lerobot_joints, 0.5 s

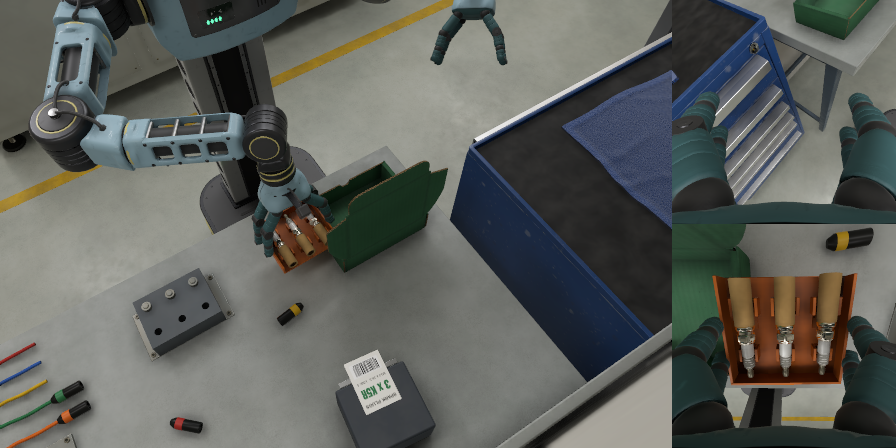R joints 85 33 -87 96 -104 86 -29, 528 -107 88, 20 0 -98, 2 -100 1, 110, tips 19 -62 131, 19 64 130, -19 66 130, -19 -63 131. L joints -17 30 50 126 -95 92 -147, 392 380 139, 63 -49 -60, -72 -65 -22, 112, tips 19 66 131, 19 -66 131, -19 -66 131, -19 66 131. Torso joints 691. Base. Camera 1015 -265 935, -46 23 -86, 51 86 -5
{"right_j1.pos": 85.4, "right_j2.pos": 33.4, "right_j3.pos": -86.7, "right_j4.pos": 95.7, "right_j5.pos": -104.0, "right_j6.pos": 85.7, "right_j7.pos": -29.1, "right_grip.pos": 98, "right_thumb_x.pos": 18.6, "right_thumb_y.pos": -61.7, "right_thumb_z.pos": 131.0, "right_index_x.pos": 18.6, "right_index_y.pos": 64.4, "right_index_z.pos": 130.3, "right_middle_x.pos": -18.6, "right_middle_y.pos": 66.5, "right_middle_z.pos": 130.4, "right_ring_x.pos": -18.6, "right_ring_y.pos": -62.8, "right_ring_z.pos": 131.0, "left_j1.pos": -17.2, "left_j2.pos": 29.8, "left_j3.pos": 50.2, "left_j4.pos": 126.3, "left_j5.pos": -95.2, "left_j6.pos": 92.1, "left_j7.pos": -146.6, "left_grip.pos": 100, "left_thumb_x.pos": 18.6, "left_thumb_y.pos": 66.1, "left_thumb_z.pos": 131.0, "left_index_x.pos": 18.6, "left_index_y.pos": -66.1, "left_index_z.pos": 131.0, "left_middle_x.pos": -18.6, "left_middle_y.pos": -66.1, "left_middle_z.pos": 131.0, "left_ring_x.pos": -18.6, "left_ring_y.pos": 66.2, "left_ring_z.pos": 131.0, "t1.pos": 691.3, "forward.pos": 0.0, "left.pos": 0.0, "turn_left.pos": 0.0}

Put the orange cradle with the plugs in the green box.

{"right_j1.pos": 85.8, "right_j2.pos": 9.5, "right_j3.pos": -87.3, "right_j4.pos": 77.3, "right_j5.pos": -105.4, "right_j6.pos": 86.3, "right_j7.pos": -22.4, "right_grip.pos": 85, "right_thumb_x.pos": 18.6, "right_thumb_y.pos": -43.5, "right_thumb_z.pos": 134.5, "right_index_x.pos": 18.6, "right_index_y.pos": 31.9, "right_index_z.pos": 134.9, "right_middle_x.pos": -18.6, "right_middle_y.pos": 37.6, "right_middle_z.pos": 136.2, "right_ring_x.pos": -18.6, "right_ring_y.pos": -32.7, "right_ring_z.pos": 135.6, "left_j1.pos": -17.2, "left_j2.pos": 29.7, "left_j3.pos": 50.3, "left_j4.pos": 126.4, "left_j5.pos": -95.1, "left_j6.pos": 92.2, "left_j7.pos": -146.7, "left_grip.pos": 100, "left_thumb_x.pos": 18.6, "left_thumb_y.pos": 66.1, "left_thumb_z.pos": 131.0, "left_index_x.pos": 18.6, "left_index_y.pos": -66.2, "left_index_z.pos": 131.0, "left_middle_x.pos": -18.6, "left_middle_y.pos": -66.2, "left_middle_z.pos": 131.0, "left_ring_x.pos": -18.6, "left_ring_y.pos": 66.2, "left_ring_z.pos": 131.0, "t1.pos": 691.4, "forward.pos": 0.0, "left.pos": 0.0, "turn_left.pos": 0.0}
